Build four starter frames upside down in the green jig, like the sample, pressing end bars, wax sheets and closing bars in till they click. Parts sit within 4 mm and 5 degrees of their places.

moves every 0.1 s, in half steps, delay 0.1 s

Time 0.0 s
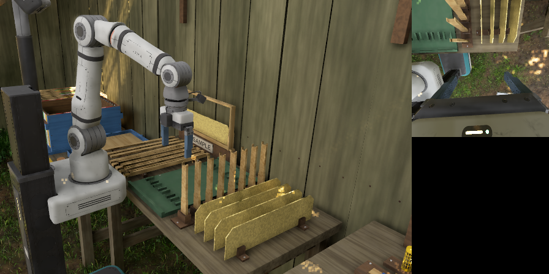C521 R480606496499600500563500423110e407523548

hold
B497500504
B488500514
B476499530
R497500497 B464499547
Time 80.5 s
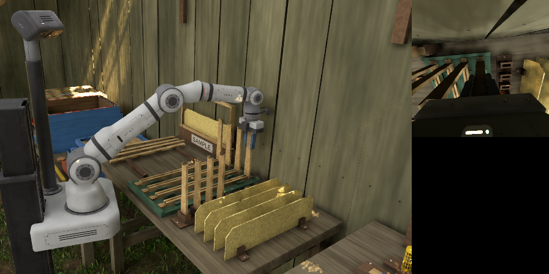C521 R554647608500600500559500419027e468585573

R502514500
R500518500
R500522500
R500526502
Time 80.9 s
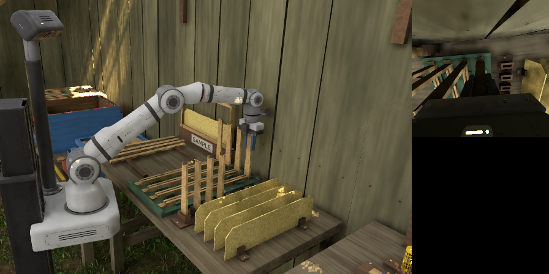C521 R554648608500600499559499419027e468585573

R502528502
R502530502
R502532500
hold
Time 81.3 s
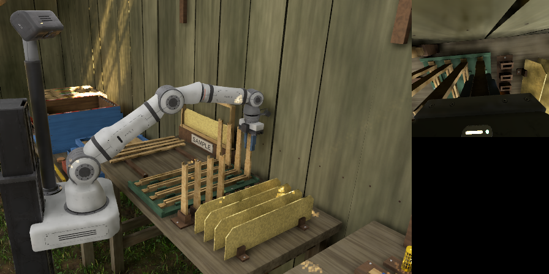C521 R554648608500600500559499419027e468585573

hold
R502524502500500500516
R502516502
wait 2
R500514500
hold
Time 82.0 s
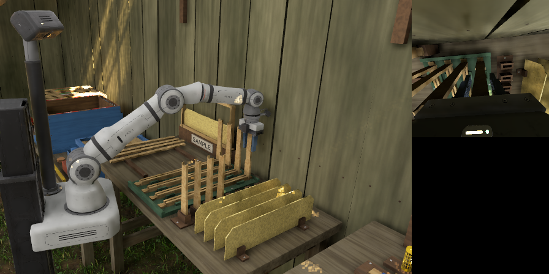C521 R554648608501600500559499419043e468585573

hold
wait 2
R500492500
R498466498
R485434488
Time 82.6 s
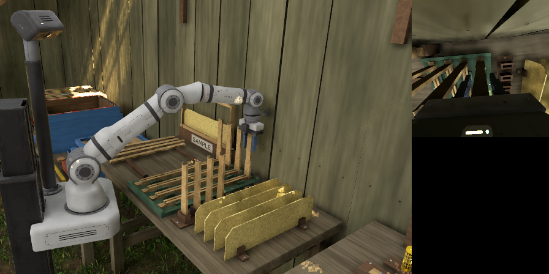C521 R554648608500600499559499419043e468585573

R465414474
R447418456
R435434441
R429458425
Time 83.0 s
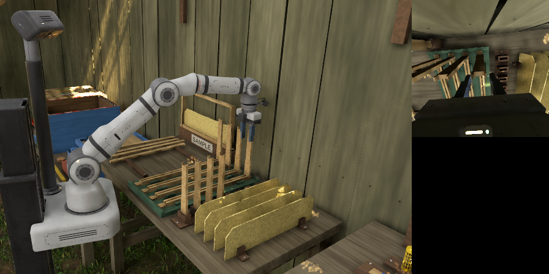C521 R546633602501600500559499419043e458571567

R426478416
R427492410
R427496408
R427496410
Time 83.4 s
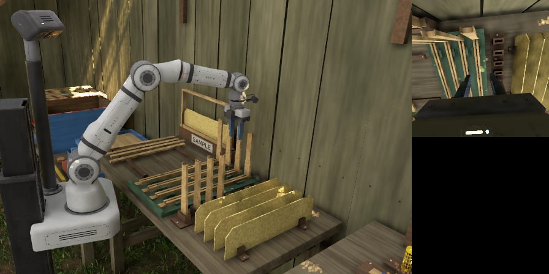C521 R532628585501600500559500419043e442556556

R427498410
R429498409
R429496407
R429496409
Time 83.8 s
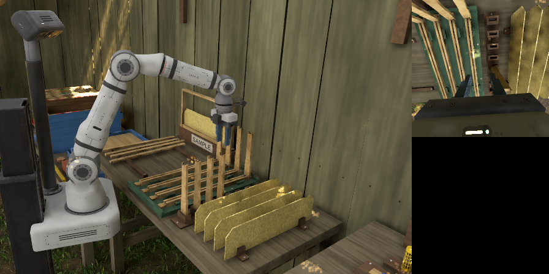C521 R517628567501600500559500419043e426548548

R427496410
R427496410
R429496409
R429496409
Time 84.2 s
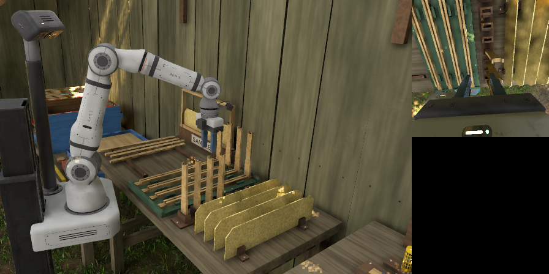C521 R503627549501600500559500419043e411544542

R429498409
R430498411
R434498417
R448498433
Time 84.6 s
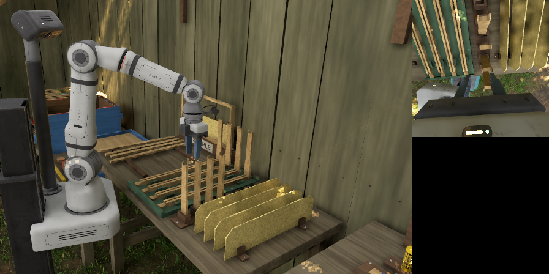C521 R489627531500600500559500419043e398542540

R465498454
R483498476
hold
hold
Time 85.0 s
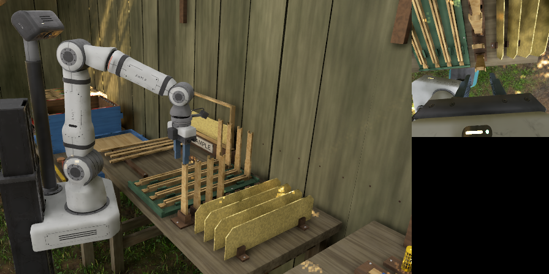C521 R482627523500600500559500419043e395542540

R502500500
hold
hold
hold
R507516505
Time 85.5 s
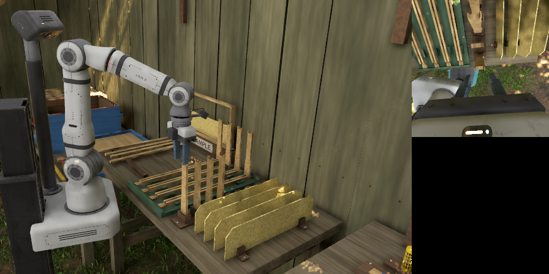C521 R482627523500600500559500419043e395542540

R513536509
R515558510
R513572509
R509578505
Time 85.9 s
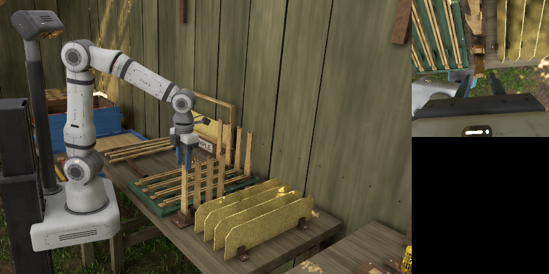C521 R485637525500600500559500419043e401542539

R504578504
R500562502
R500546500
R500524500
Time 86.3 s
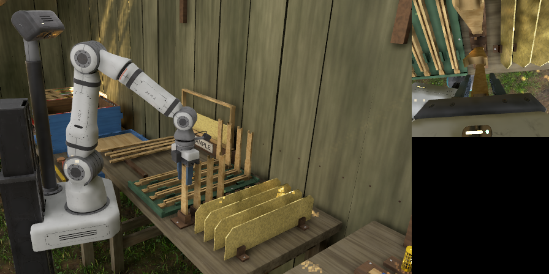C521 R485650525500600500559500419043e407543538

hold
hold
R500498500500500500460
R500500500500500500460
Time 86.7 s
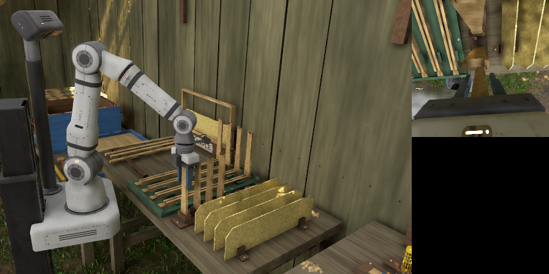C521 R485651525500600500559500419043e408543538

R500500500500500500460
R500500500500500500461
hold
hold
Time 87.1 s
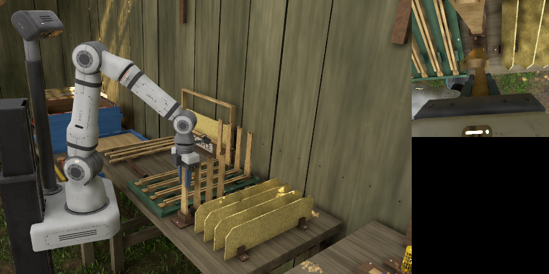C521 R486651525500600500559500419027e408543538

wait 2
R500476500
R498452500
R494428505
R487426513
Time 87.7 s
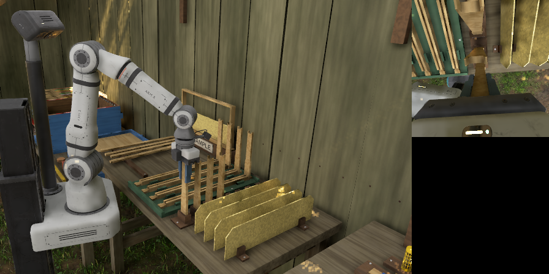C521 R485643525500600500559500419027e403543539

R472442537
R452468560
R437490580
R429498588
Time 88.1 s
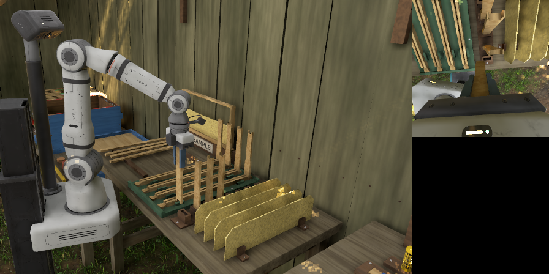C521 R475635538500600499559499419027e391542541

R428500595
R426500595
R426502595
R426502593
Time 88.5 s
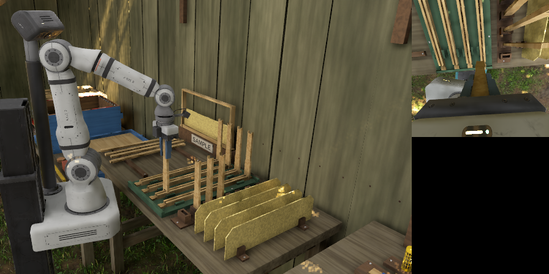C521 R462635554501600499559499419027e377543538

R426502595
R424500595
R424500595
R426502593
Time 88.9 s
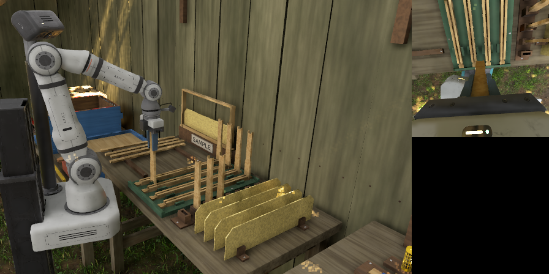C521 R448635573501600499559498419027e372545529

R431508582
R437514567
R452524538
R467530512
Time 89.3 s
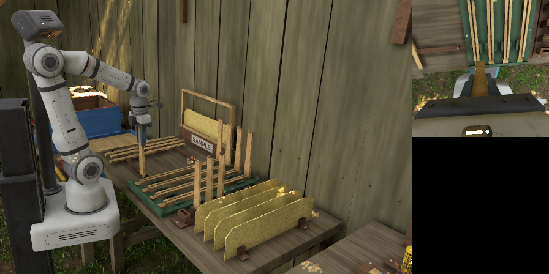C521 R435638586501600499559499419027e376545523

R484522500
R492510499
hold
hold
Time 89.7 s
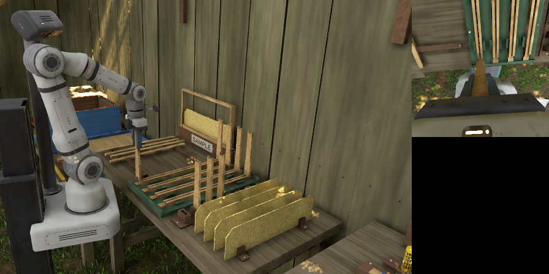C521 R433641586501600500559499419027e376545523

hold
R500506500
R500518500
R502524500
R504520502
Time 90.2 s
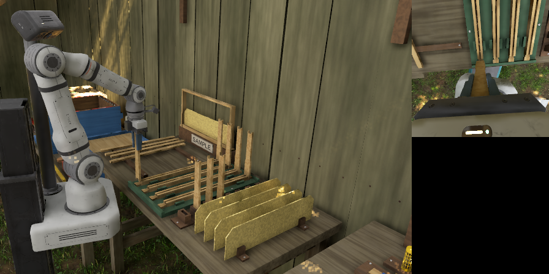C521 R433644586501600499559499419027e377544524

R507512505
R507506505
R506506503
R502510502
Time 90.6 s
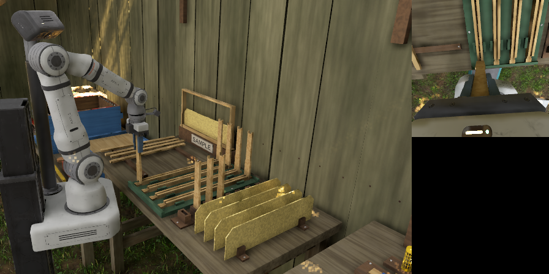C521 R434646587500600499559499419027e379544526

R500514500
R498514498
R498514498
R498514498
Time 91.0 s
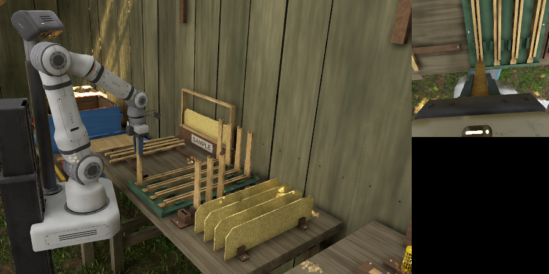C521 R434648587501600500559499419027e380544527

R498518500
R498518500
R498520500
hold
R498522498
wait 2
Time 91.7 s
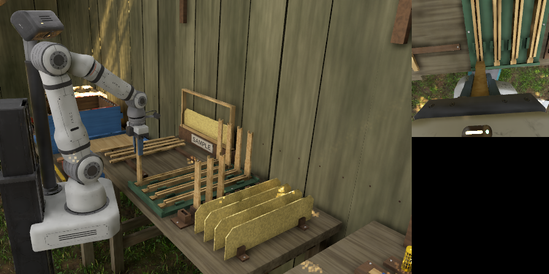C521 R434648587501600500559499419027e380543527

hold
R498512500500500500516
R498504498
R500500500
hold
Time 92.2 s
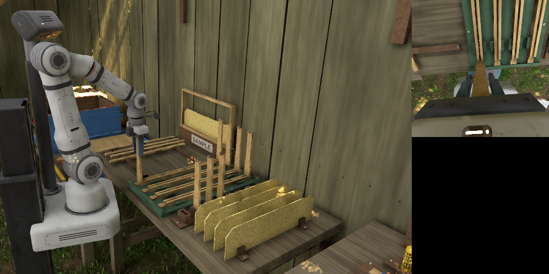C521 R434649586501600500559499419043e379544527

R500500500
hold
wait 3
R500476502
R504452504
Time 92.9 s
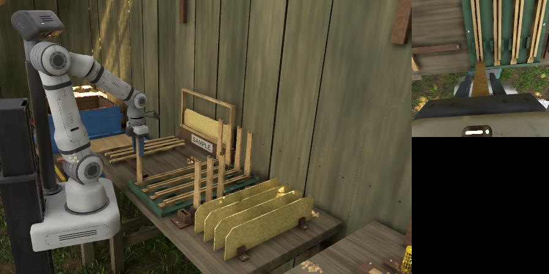C521 R434647587501600499559499419043e379544526

R522426516
R541420526
R559428520
R564446497
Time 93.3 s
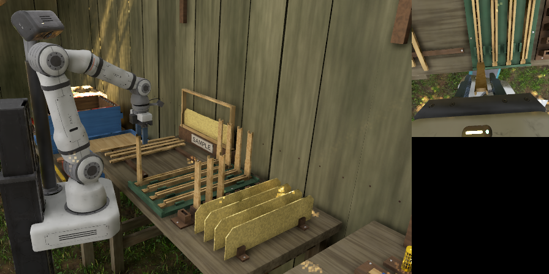C521 R441632590501600500559499419043e379544527

R570468460
R573484431
R575494413
R576496407
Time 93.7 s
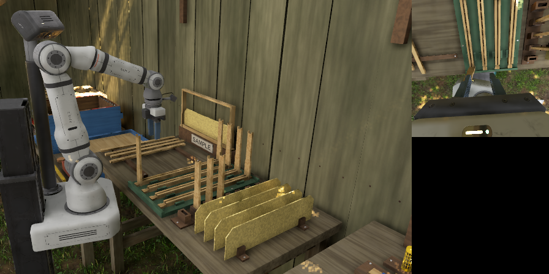C521 R455628579500600500559500419043e379543533

R578498407
R578498405
R576498405
R576498405
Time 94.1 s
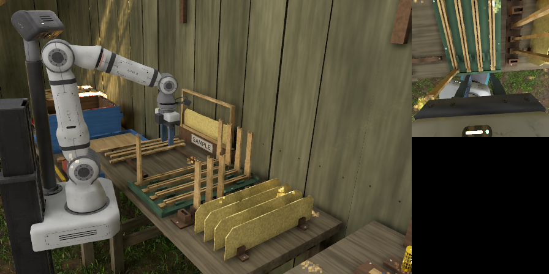C521 R470627560500600501559500419043e384542539

R576498407
R578498407
R574498407
R571498412498500500500
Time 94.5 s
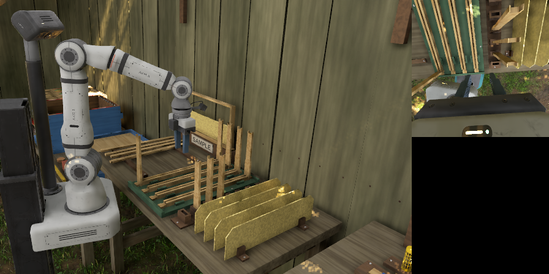C521 R485626542500600501559501419043e396542541

R557498431
R539498451
R519498476
R507500489
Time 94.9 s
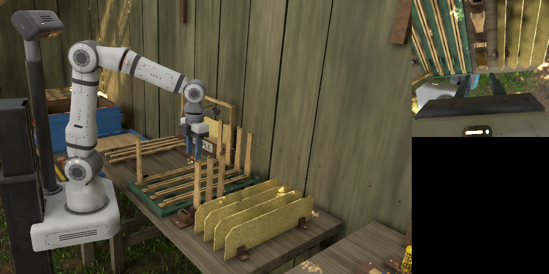C521 R493626531499600500559501419043e405543540

hold
hold
hold
R507516505
R513536511
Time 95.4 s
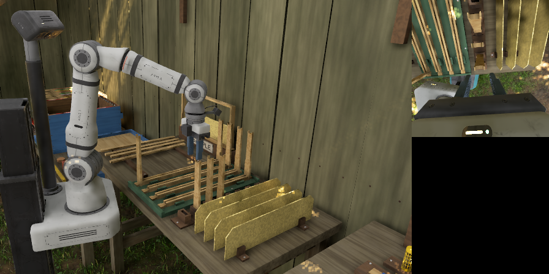C521 R494627531500600500559500419043e405543540

R517560512
R515574510
R509582505
R504580502
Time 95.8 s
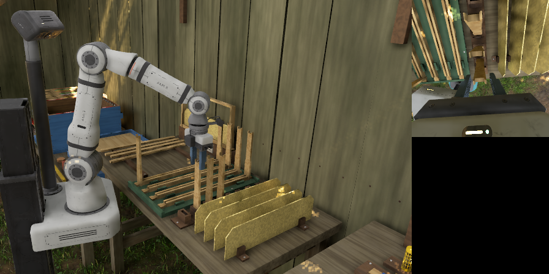C521 R497641533499600500559500419043e413544539

R502564500
R500546500
R498524500
R500508500
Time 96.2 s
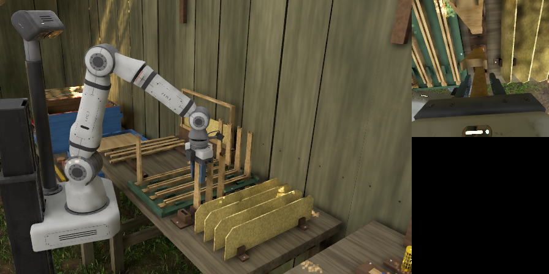C521 R497651533500600500559500419043e417545539

hold
R500500500500500500460
R500500500500500500460
R500500500500500500460
R500500500500500500464
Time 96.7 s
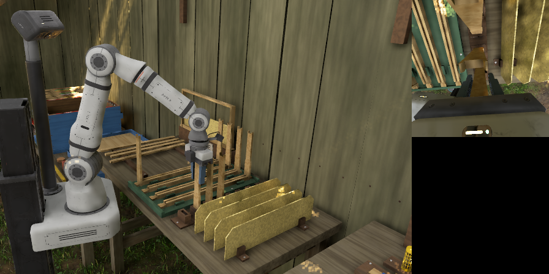C521 R497651533500600500559500419027e417545539

hold
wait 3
R500478500
R498454500
R494430505
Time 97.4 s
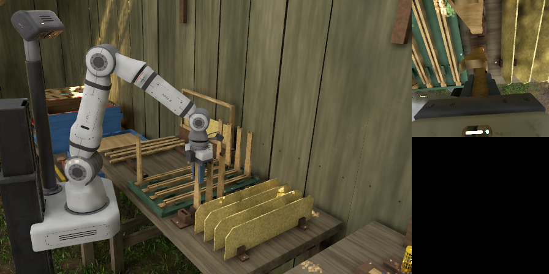C521 R497648533499600500559500419027e415545539

R487426510
R469442526
R446466542500500500500
R426486559
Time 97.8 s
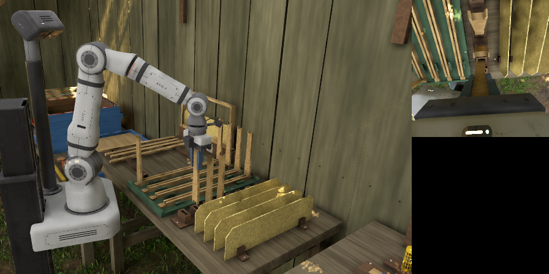C521 R493636537500600500559500419027e405543541

R415496568
R409500571
R409500571
R409500571
